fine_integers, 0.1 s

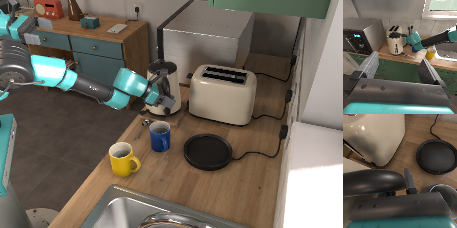R 835 -238 137, 81 -16 -56, -15 -99 6, 23. L 416 45 370, 88 -44 -16, -46 -86 -20, 94. Camera 552 -1151 787, 24 77 -60, 95 -31 -1
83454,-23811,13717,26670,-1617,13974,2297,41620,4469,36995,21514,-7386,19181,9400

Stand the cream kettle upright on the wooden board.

83426,-23735,13717,26871,-1844,14128,2,41603,4473,37001,21513,-7386,19183,9400
